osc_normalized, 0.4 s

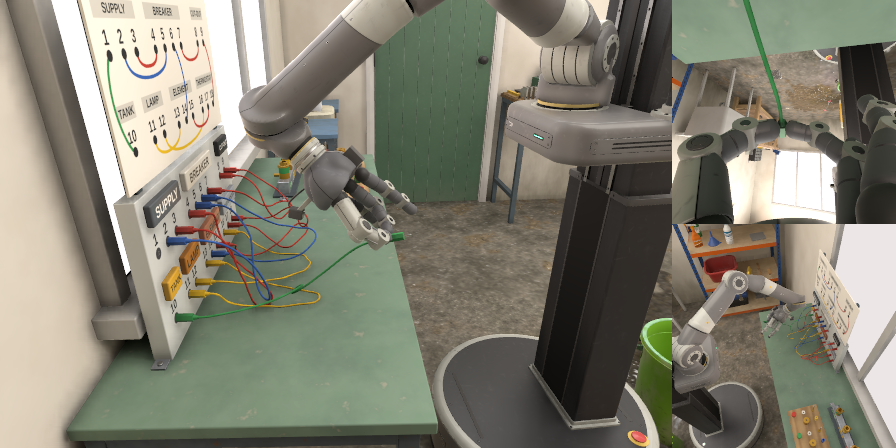R 497 264 149, -66 25 -70, -33 -94 -3, 5, tips 0 -17 159, 30 94 176, 0 12 162, -30 95 176. Camera 623 925 479, -5 -91 -41, -100 8 -4

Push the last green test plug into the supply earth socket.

[0.083, 0.402, 0.169, 0.087, -0.020, -0.732, 1.00, 0.000, 0.000, 0.000, 0.000, 0.000, 0.000, 0.000, 0.000, 0.000, 0.000, 0.000, 0.000]
